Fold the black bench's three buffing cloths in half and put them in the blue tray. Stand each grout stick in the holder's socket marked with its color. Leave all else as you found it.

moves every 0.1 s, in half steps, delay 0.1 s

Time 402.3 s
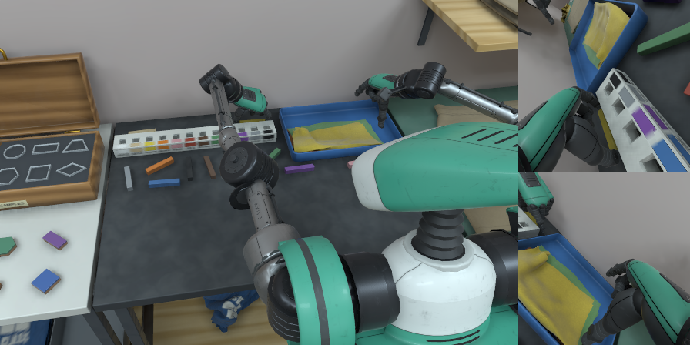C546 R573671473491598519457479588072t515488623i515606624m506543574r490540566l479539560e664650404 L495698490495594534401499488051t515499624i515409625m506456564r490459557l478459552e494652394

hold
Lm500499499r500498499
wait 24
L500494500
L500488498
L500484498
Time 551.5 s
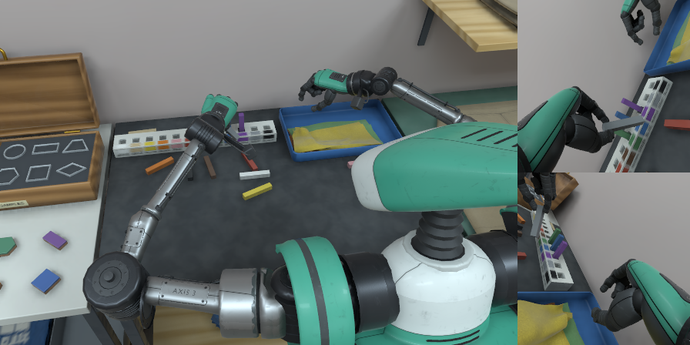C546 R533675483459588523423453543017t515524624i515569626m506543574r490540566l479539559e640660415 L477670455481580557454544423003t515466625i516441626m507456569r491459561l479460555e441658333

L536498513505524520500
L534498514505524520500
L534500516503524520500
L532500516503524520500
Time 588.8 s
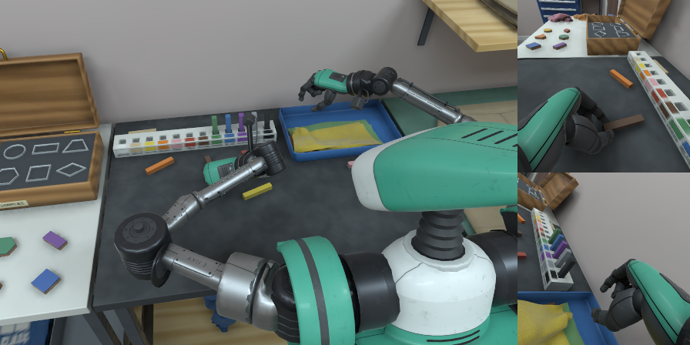C546 R533676483459588523423453543017t515524624i515569626m506543574r490540566l479539559e640660415 L470696434479579558594500533003t515467624i516442626m507456565r490458558l478459552e447660354

L500478500
L500478500500502500500
L500480502499508504500
L498482502497512506500
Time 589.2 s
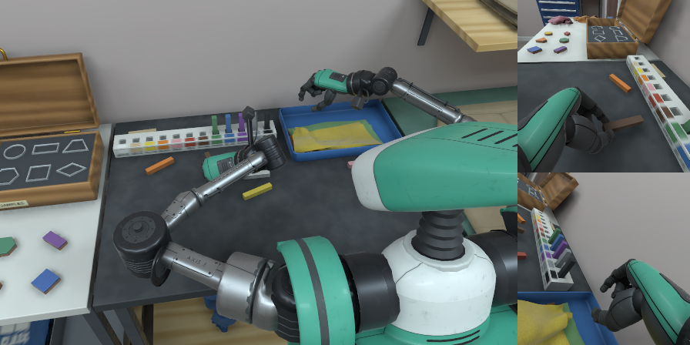C546 R533676483459588523423453543017t515524624i515569626m506543574r490540566l479539559e640660415 L470692435480579558595500532003t515467624i516442626m507455565r490458558l478459552e447658353

L499484504495516509500
L499484504495520511500e494486487
L497482504495522511500
L497482506495522511500
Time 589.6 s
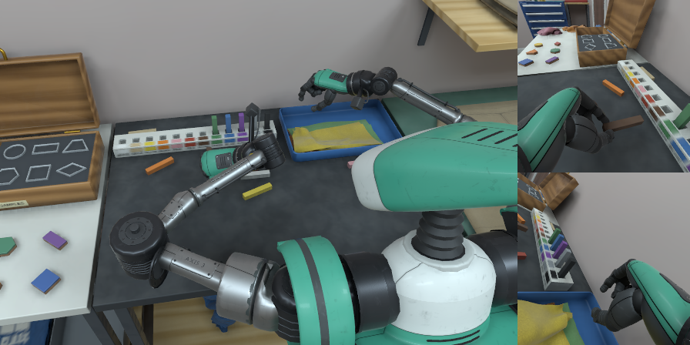C546 R533676483459588523423453543017t515524624i515569626m506543574r490540566l479539559e640660415 L470689436482580558598507521003t515467624i516442626m507455565r490458558l478459552e446657352

L497484506496522513500
L499484506494524515500
L499482508494526515500
L497482508494528515500
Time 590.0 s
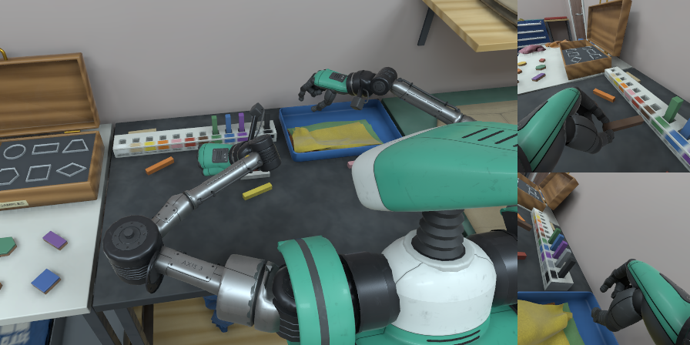C546 R533676483459588523423453543017t515524624i515569626m506543574r490540566l479539559e640660415 L469685437484581557599517503003t515467624i516442626m507455565r490458558l478459552e445655348

L497482508494528515500
L497482508494528515500
L497482508494530515500
L497484508492530515500
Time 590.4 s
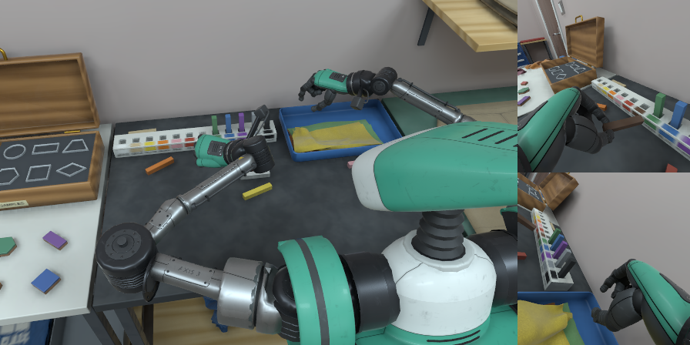C546 R533676483459588523423453543017t515524624i515569626m506543574r490540566l479539559e640660415 L468682439487582556594527481003t515467624i516442626m507455565r490458558l478459552e443654343

L495482509492530517500
L495482509494532517500
L497484508494532517500
L497486508492532517500
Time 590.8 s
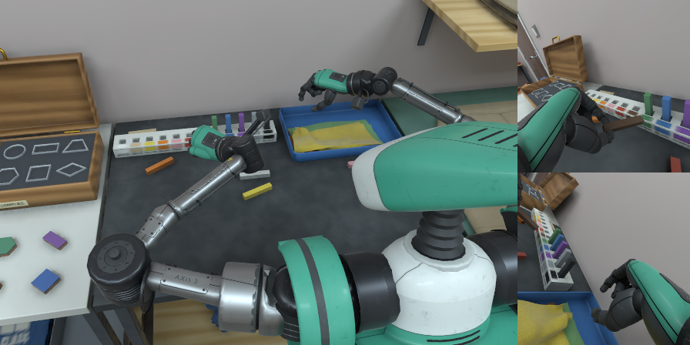C546 R533676483459588523423453543017t515524624i515569626m506543574r490540566l479539559e640660415 L467678442490584553581538456003t515467624i516442626m507455565r490458558l478459552e442653335

L497486510492532515500
L497484510492532515500
L497484510492532517500
L497486510494532517500
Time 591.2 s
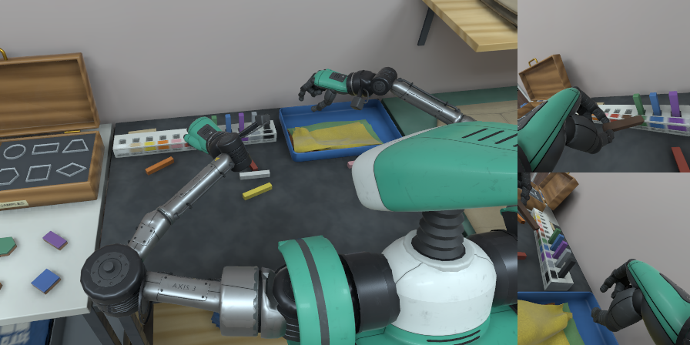C546 R533676483459588523423453543017t515524624i515569626m506543574r490540566l479539559e640660415 L467675444492586550565542437003t515467624i516442626m507455565r490458558l478459552e441653332

L497486508494532517500
L495486509494530515500
L495488509492530515500
L497488508492530515500
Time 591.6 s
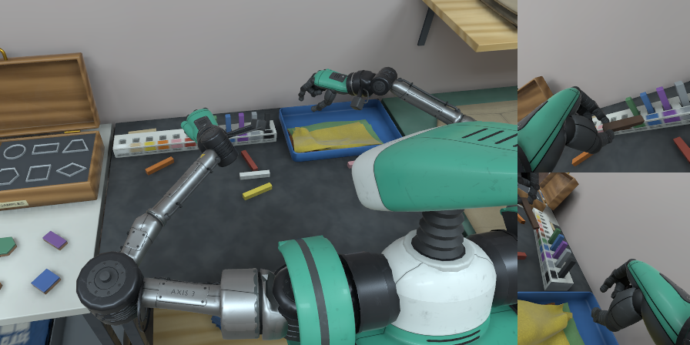C546 R533676483459588523423453543017t515524624i515569626m506543574r490540566l479539559e640660415 L466673446492588547543545422003t515467624i516442626m507455565r490458558l478459552e441653328

L499488510494528515500
L497490510494528515500
L499494508498526516500
L499496506502524518500
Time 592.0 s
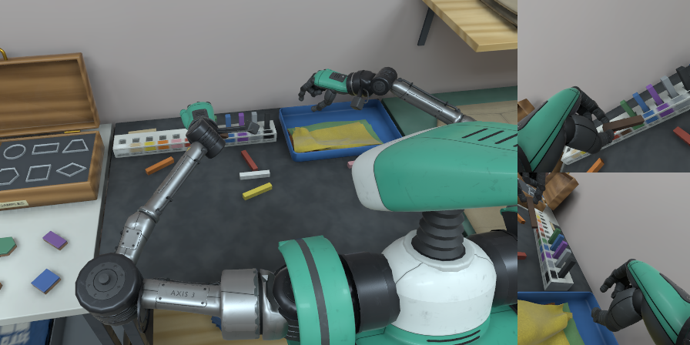C546 R533676483459588523423453543017t515524624i515569626m506543574r490540566l479539559e640660415 L466671448492590543519544412003t515467624i516442626m507455565r490458558l478459552e441652328

L497500506503522520500
L497500506505522520500
L499500506505524520500
L499498506505524520500
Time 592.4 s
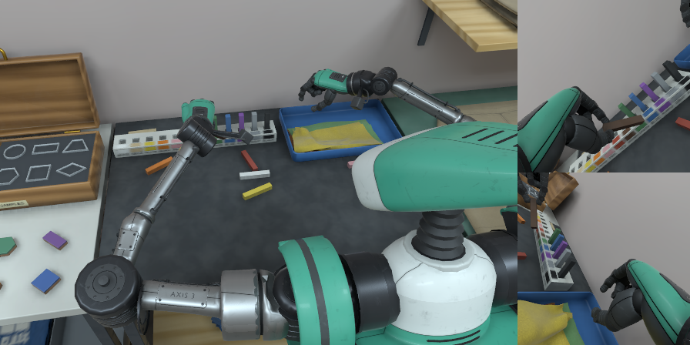C546 R533676483459588523423453543017t515524624i515569626m506543574r490540566l479539559e640660415 L465670450486587547494547412003t515467624i516442626m507455565r490458558l478459552e441653326

L499498508502522518500
L499500506502522518500
L499500506505524520500
L497498506505524520500
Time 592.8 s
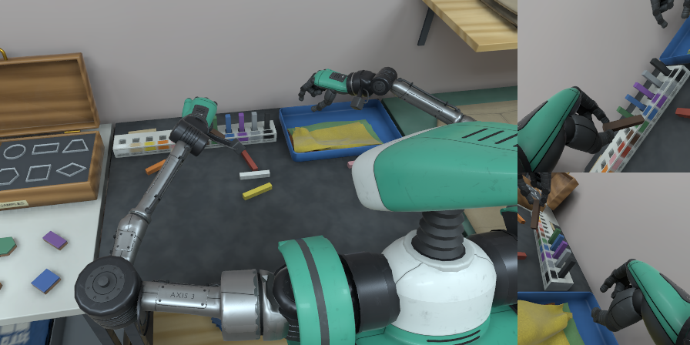C546 R533676483459588523423453543017t515524624i515569626m506543574r490540566l479539559e640660415 L465670452483584552472546416003t515467624i516442626m507455565r490458558l478459552e441653326

L497498506504522518500
L499498506504522518500
L499498508503524520500
L499498508503524520500
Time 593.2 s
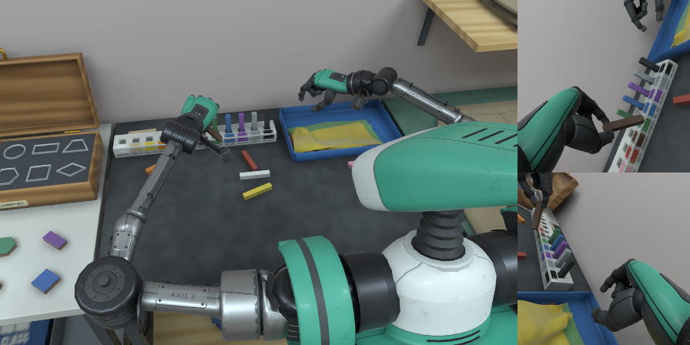C546 R533676483459588523423453543017t515524624i515569626m506543574r490540566l479539559e640660415 L464670454481580557451543424003t515467624i516442626m507455565r490458558l478459552e441653327

L499500506503522520500e499494506
L497500506505522520500
L497498506504522518500
L497500506502522518500
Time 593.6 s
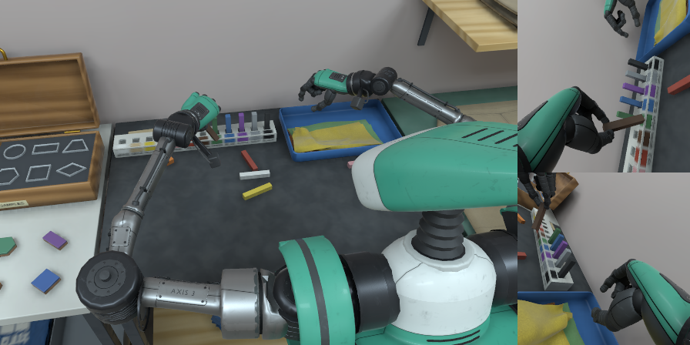C546 R533676483459588523423453543017t515524624i515569626m506543574r490540566l479539559e640660415 L463670456480575563433536435003t515467624i516442626m507455565r490458558l478459552e441652329

L497498508503522520500
L497498508503522520500
L497500508504522518500
L497500508504522518500
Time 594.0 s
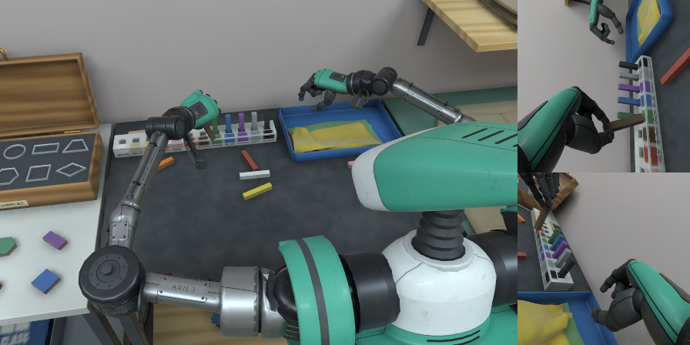C546 R533676483459588523423453543017t515524624i515569626m506543574r490540566l479539559e640660415 L463670457480572567421528446003t515467624i516442626m507455565r490458558l478459552e441652332

L497500508502520518500
L497500508502520518500
L497498510502520516500
L497500510502518516500
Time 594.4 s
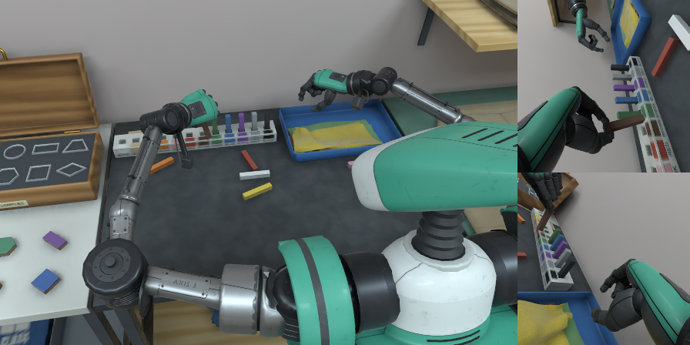C546 R533676483459588523423453543017t515524624i515569626m506543574r490540566l479539559e640660415 L462670460482567572410518460003t515467624i516442626m507455565r490458558l478459552e442652335

L498502514504518516500e505494524
L495504521504516514500
L495506523502516514500
L495512523502514512500
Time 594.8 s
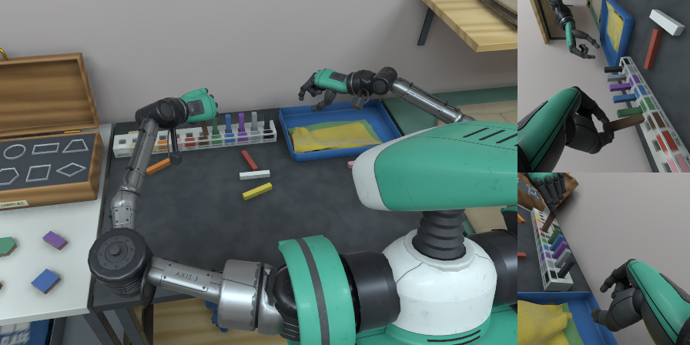C546 R533675483459588523423453543017t515524624i515569626m506543574r490540566l479539559e640660414 L461670463485564576404508473003t515467624i516442626m507455565r490458558l478459552e443652341

L495508523501512510500
L496506517501510510500
L499502508
Lt502492498
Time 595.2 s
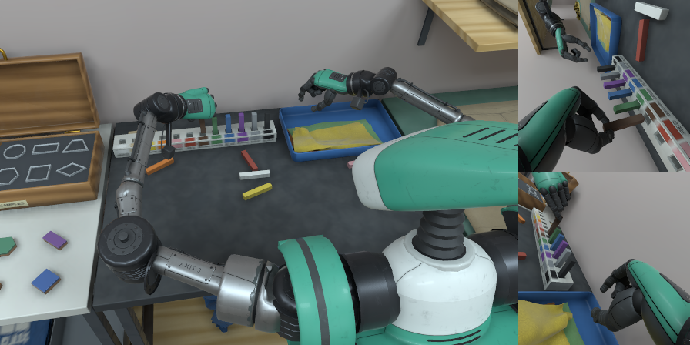C546 R533676483459588523423453543017t515524624i515569626m506543574r490540566l479539559e640660414 L461672468487562577401500483003t515467624i516442626m507455565r490458558l478459552e445652347

hold
hold
L500500500500502500500
hold
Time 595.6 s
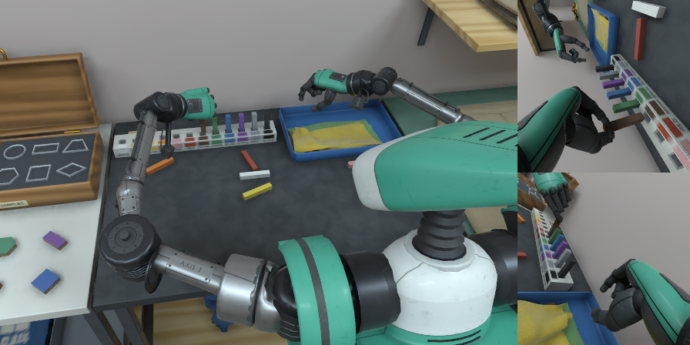C546 R533676483459588523423453543017t515524624i515569626m506543574r490540566l479539559e640660414 L460672468487562578401500484003t516467624i516442626m507455565r490458558l478459552e445652348

L498502502
L496504501498502502500
L498504500
hold
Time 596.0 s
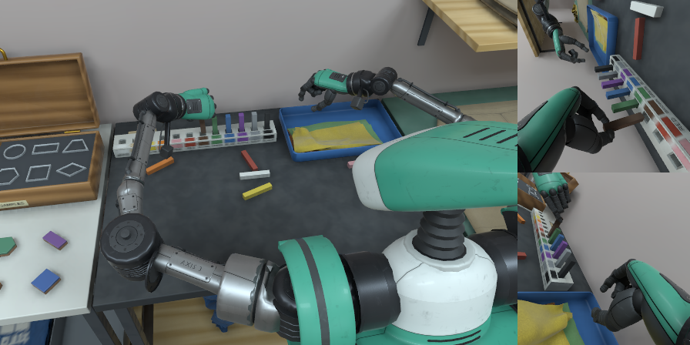C546 R533676483459588523423453543017t515524624i515569626m506543574r490540566l479539559e640660414 L460673469488562577401499485003t516467624i516442626m507455565r490458558l478459552e445653348

L500500500
hold
hold
L500500498500502502500
hold
